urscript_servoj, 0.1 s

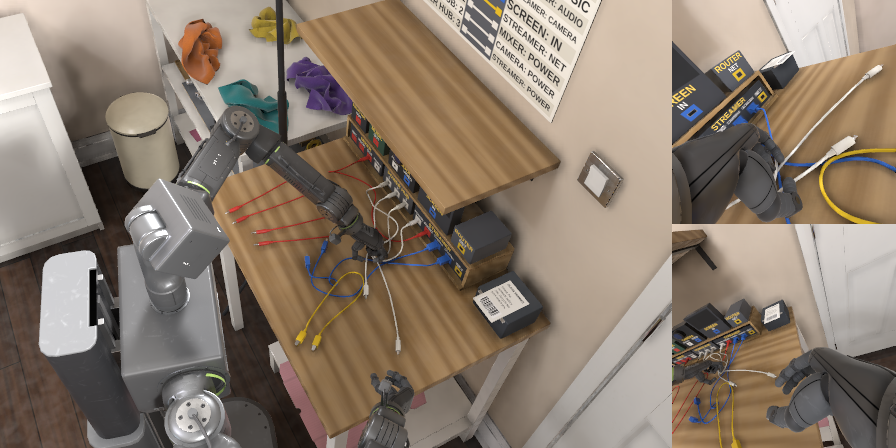R joints 93 75 -101 129 95 -31 80, 429 -124 192, -21 86 -47, 91 0 -41, 23, tips 12 22 105, 20 57 105, 5 57 106, -8 34 56, -18 33 50. L joints 94 65 -122 105 67 -25 40, 516 265 27, -5 -17 -98, -96 29 0, 12, tips 14 -22 91, 14 -57 91, 5 -36 62, -8 -34 55, -18 -33 50. Torso joints 665. Base. Camera 160 -640 1395, 17 60 -78, 97 -23 4
servoj([1.6186, 1.3071, -1.7710, 2.2473, 1.6624, -0.5467, 1.3963]) # right
rq_move(183) # right
set_thumb([0.012, 0.022, 0.105]) # right
set_index([0.020, 0.057, 0.105]) # right
set_middle([0.005, 0.057, 0.106]) # right
set_ring([-0.008, 0.034, 0.056]) # right
set_little([-0.018, 0.033, 0.050]) # right
servoj([1.6402, 1.1393, -2.1355, 1.8326, 1.1719, -0.4359, 0.6992]) # left
rq_move(217) # left
set_thumb([0.014, -0.022, 0.091]) # left
set_index([0.014, -0.057, 0.091]) # left
set_middle([0.005, -0.036, 0.062]) # left
set_ring([-0.008, -0.034, 0.055]) # left
set_little([-0.018, -0.033, 0.050]) # left
set_torso([0.665])
set_base([0.000, 0.000, 0.0000])

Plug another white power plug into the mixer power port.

set_index([0.020, 0.056, 0.105]) # right
set_ring([-0.008, 0.034, 0.055]) # right
servoj([1.6264, 1.1352, -2.1346, 1.8257, 1.1590, -0.4247, 0.7052]) # left
set_index([0.014, -0.056, 0.092]) # left
set_middle([0.005, -0.037, 0.062]) # left
set_little([-0.017, -0.033, 0.050]) # left
set_base([0.000, 0.000, -0.0003])
